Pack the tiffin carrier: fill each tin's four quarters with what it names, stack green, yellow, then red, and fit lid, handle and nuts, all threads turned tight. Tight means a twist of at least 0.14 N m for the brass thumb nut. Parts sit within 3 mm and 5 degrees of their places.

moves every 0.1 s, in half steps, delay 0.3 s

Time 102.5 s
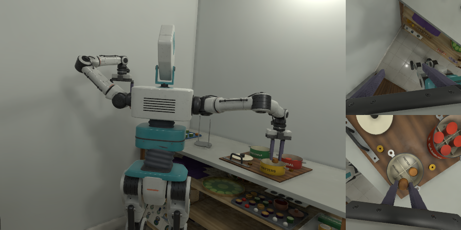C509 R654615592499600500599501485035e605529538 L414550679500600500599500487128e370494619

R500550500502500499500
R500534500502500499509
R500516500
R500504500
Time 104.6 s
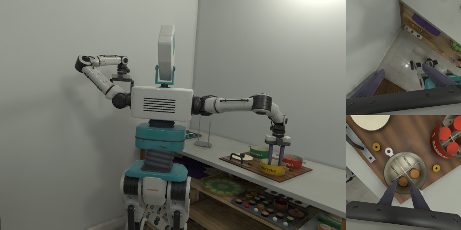C509 R654622592500600501599500485044e606531539 L414550679500600500599500487128e370494619

R580498551500502500504
R579506548499502498500
R572508542499502498500
R554508532
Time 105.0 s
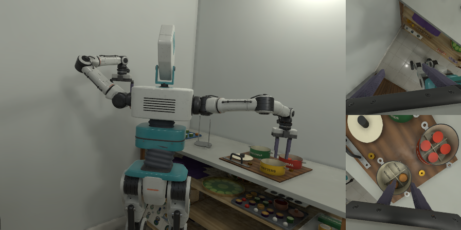C509 R667614600499600501599501484052e612532547 L414550679500600500599500487128e369494619

R534506521
R518502509
hold
hold
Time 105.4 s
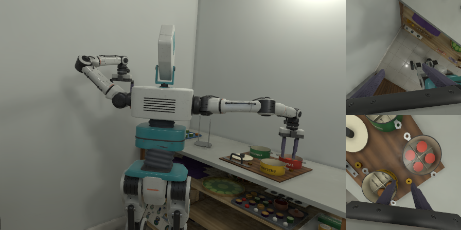C509 R680615609499600500599502483052e621536563 L414550679500600500599500487128e369494619

hold
hold
hold
B502500505
B505500514
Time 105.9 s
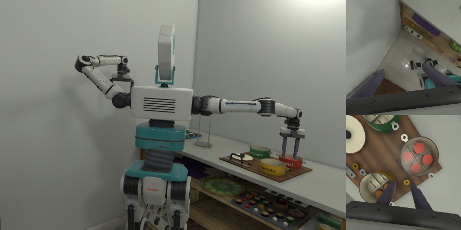C509 R682615610499600500599501483052e622537565 L414550679500600500599500487128e369494619

B509500525
R499500504 B513500534
R499500504 L498500500 B516501542
B518501550
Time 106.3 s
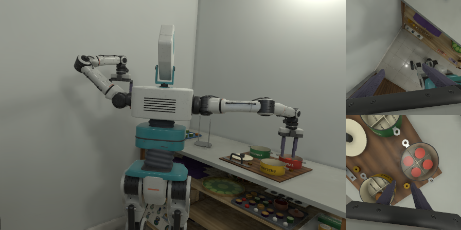C509 R681615616500600500599501486052e622537568 L412550678500600500599500489128e369494618

R500500502 B520501558
R500500502 B523501565
B525502570
L498502501 B527502573
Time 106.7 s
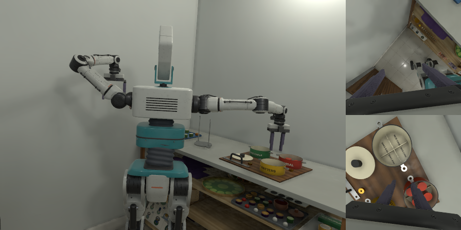C509 R677615646499600500600501498052e624537593 L402550674500600500600500501128e366494609

R498498501 B528502576
B528502578
B528502578
B527502576
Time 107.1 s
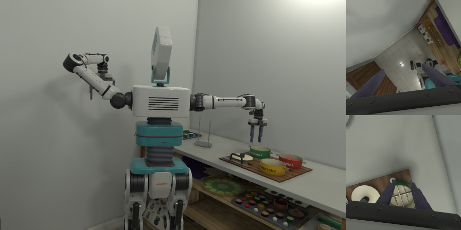C509 R656615703499600500598501522052e620537633 L382550664500600500597500525128e364494594

B526502574
B525502571
B524501566
B522501560
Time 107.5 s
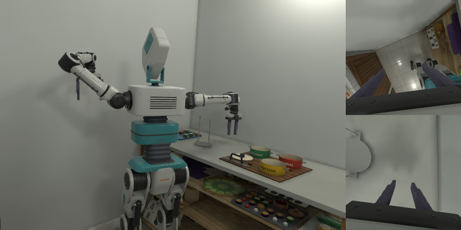C509 R623615752499600500589501545052e604537676 L367550649500600500588500548128e366494576

R502500499 B519501553
B516501545
B513501536
L502498500 B510500527
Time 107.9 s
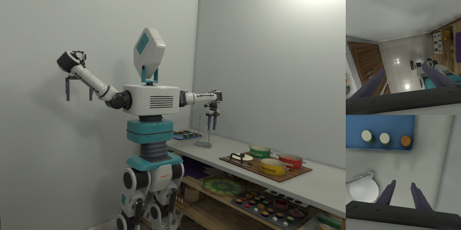C509 R588615786500600500579501562052e583537709 L357550634500600500577500564128e370494562

R502502499 B506500518
R505502497 L501500502 B503500508
hold
hold
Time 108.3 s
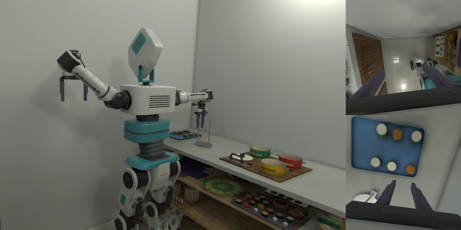C509 R567615801500600500572500570052e569537725 L353550626500600500570500572128e374494555

R500500502
hold
hold
hold
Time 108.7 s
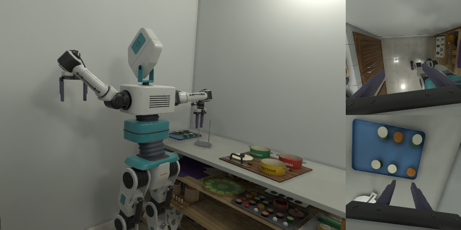C509 R566616801500600500571500570052e567537727 L353550625500600500569500572128e375494554

R499506514
R497512530
R495522544
R494528548
R495528536
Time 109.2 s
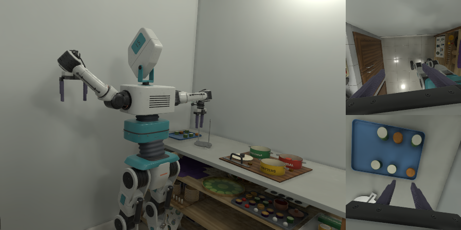C509 R566616803499600500571500570052e566537728 L353550625500600500569500572128e375494554

R499522520
R502512509
hold
hold
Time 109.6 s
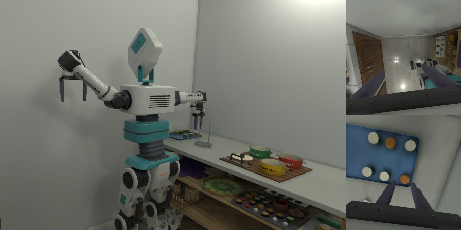C509 R565621812499600499571501570052e557542738 L353550625500600500569500572128e375494554

R500500500
R500502500
R500512500
R500524500
R500534502
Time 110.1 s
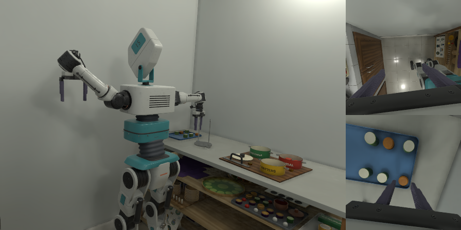C509 R565623813500600500571500570052e556542739 L353550625500600500569500572128e375494554

R500536502500502500500
R500530500
R500524500
R500514500
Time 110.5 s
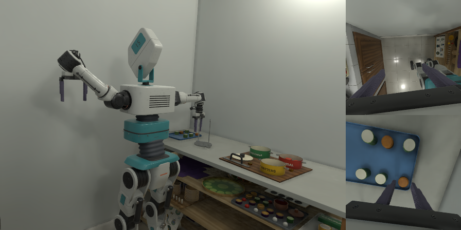C509 R565628813499600500571501570052e555544740 L353550625500600500569500572128e375494554

hold
hold
R500498500500500498483
hold
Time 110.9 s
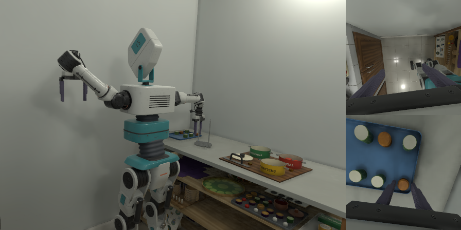C509 R565633813500600500572501569052e553545742 L353550625500600500569500572128e375494554

R500500500500500500500
hold
hold
hold
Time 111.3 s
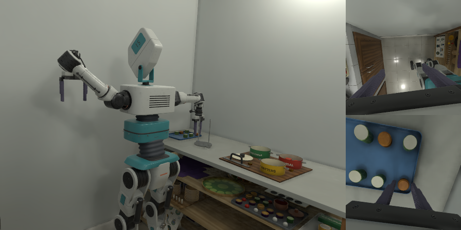C509 R565633813500600500572500570052e554545741 L353550625500600500569500572128e375494554

R502498500
R500488500
R500478500
R500464500
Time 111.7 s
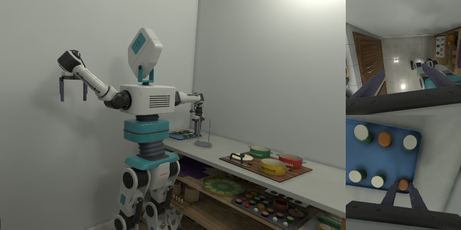C509 R565633813500600500572500570036e554545741 L353550625500600500569500572128e375494554

R497450495
R495434472
R490424448500504500500
R487430429e561470426
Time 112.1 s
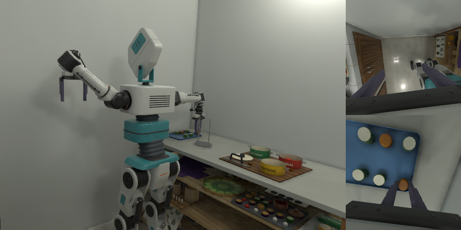C509 R565630813500600500572500570035e555544740 L353550625500600500569500572128e375494554

R484444424498504501500e551474426
R487462437498504501500e534480445
R490478458e521492464
R495490478e510500484
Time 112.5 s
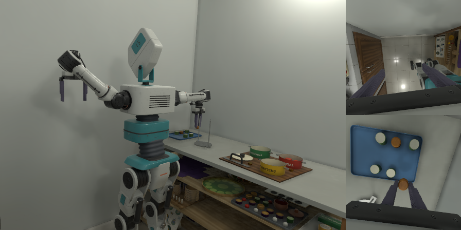C509 R563613803501600501573499568035e566537728 L353550625500600500569500572128e375494555

Re501496496
hold
hold
B500500499
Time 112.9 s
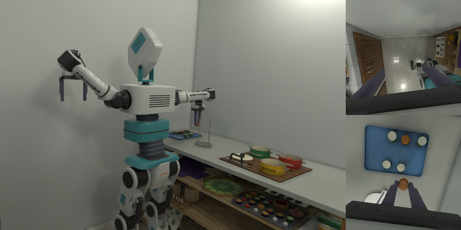C509 R561607793500600500574500567035e572534719 L353550625500600500569500572128e375493554

B497500494
B493500485
B487500474
R502500499500502500500 L502498500 B482501464
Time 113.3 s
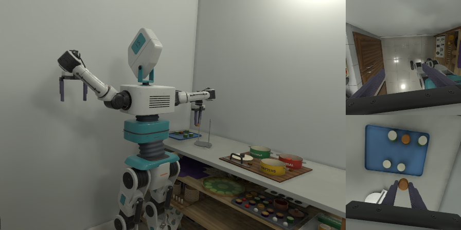C509 R561607793500600500574500567035e572534719 L353550625500600500569500572128e375494555

R503500497 B478501454
B475501446
R502500499 B471501438
L502500500 B468502432
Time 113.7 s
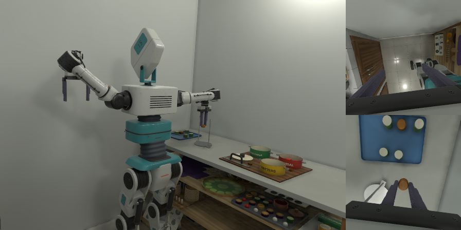C509 R577607782500600499579500561035e582534707 L356550631500600500574500567128e373494558

B466503428
R500498498 B465503425
B464502424
B464502424
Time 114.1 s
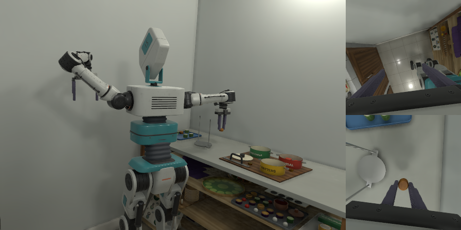C509 R612607750500600499590500545035e603534676 L367550643500600500586500552128e370494569

L500500500 B465503425
B466503428
B468502432
B471501438
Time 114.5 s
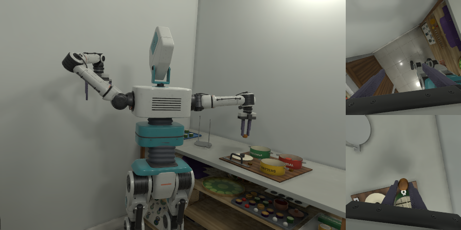C509 R647607701500600499597500522035e620534631 L384550655500600500595500530128e369494582

B475501446
R499500504 B479501455
B483501464
B487501473
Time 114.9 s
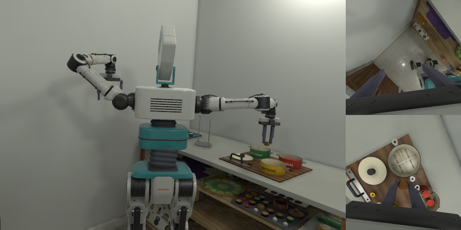C509 R667607651500600500600500501035e626534588 L400550662500600500600500509128e370494594

R500500502 L498500500 B492500484
R499500504 B497500494
hold
hold
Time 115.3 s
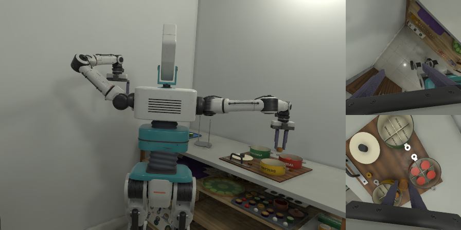C509 R673607622500600500599500489035e626534565 L410550664500600500600500498128e372494600

hold
L500500498
hold
hold
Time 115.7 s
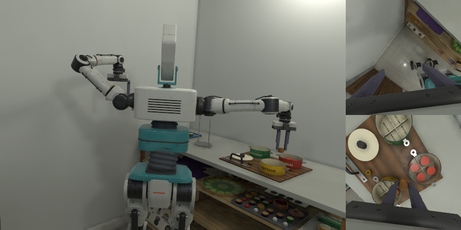C509 R674607621500600499599500488035e626534563 L410550664500600500600500497128e372494600

hold
R498500500
R487502493
R473504485500502500500
R456508477
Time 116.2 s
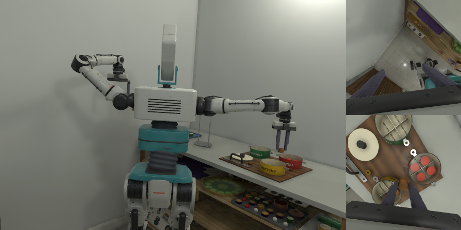C509 R674607620500600499599500488035e626534563 L410550664500600500600500497128e372494600

R443514472502502500500
R444520470502504500500
R449524473
R465526483500502502500
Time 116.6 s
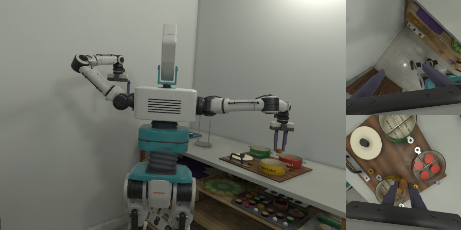C509 R668608617500600499599500488035e623532557 L410550664500600500600500497128e372494600

R483524492e496508491
R495514497
hold
hold
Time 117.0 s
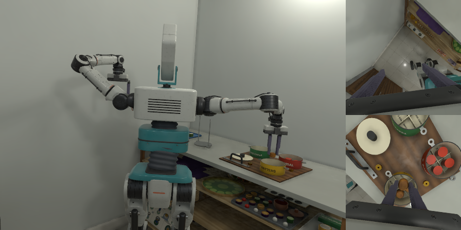C509 R657613612500600500599500485035e618530549 L410550664500600500600500497128e372494600

hold
R502518500
R502540500
R500554500
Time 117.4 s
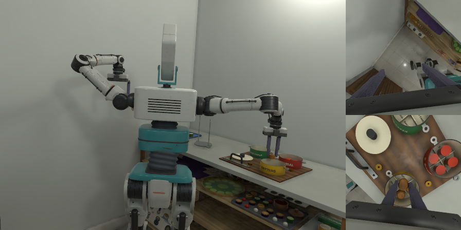C509 R657615611500600500599500485035e618531548 L410550664500600500600500497128e372494600

R500560500
R500550500
R500534500500500500509
R500516500
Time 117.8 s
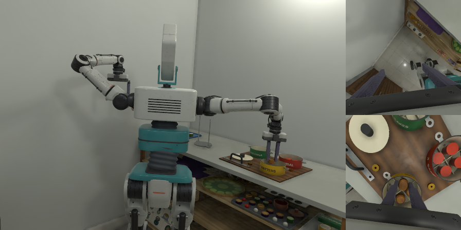C509 R657624611499600500599501485035e620532550 L410550664500600500600500497128e372494600

hold
hold
hold
hold
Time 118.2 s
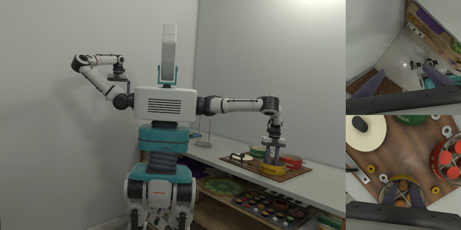C509 R657631611499600500599501485036e621533553 L410550664500600500600500497128e372494600

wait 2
R500484500
R500466500e493498488
R500446500e490496483
R503434503500502500500e491494485
R515442516500512500500
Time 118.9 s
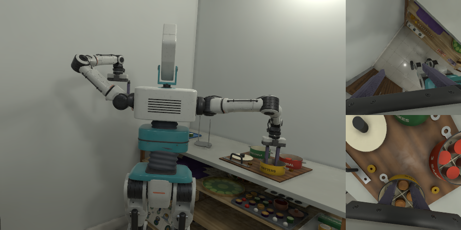C509 R657629611499600500599501485044e621533552 L410550664500600500600500497128e372494600

R528458528500524500503
R535478535500530502500
R538492540500532500504
R538500540500532500500
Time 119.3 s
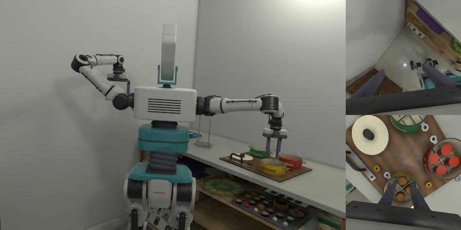C509 R658617613500600500598500481044e620532550 L410550664500600500600500497128e372494600

R538502538500532500500
R538504538500532498500
R538504538500532498503
R538504538500532498500
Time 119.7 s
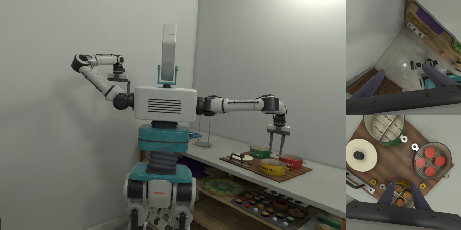C509 R666614621499600500591501458048e624533560 L410550664500600500600500497128e372494600

R538504538500532498500
R535504535500530500500
R532504530500526500500
R523504522499518498500
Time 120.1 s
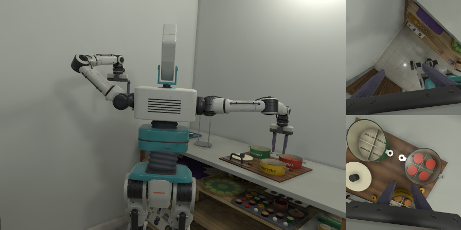C509 R675614630499600500578501437051e628536571 L410550664500600500600500497128e372494600

R515502514499512498500
R506500508
R503500503
hold
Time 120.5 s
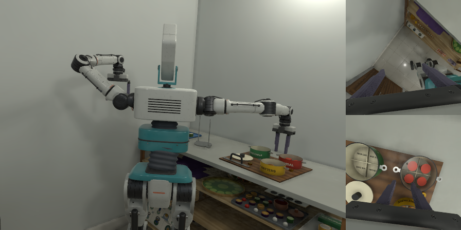C509 R681615636499600500564501423051e630540582 L410550664500600500600500497128e372494600

R500500500
hold
B503500505
B507500514
B511500524
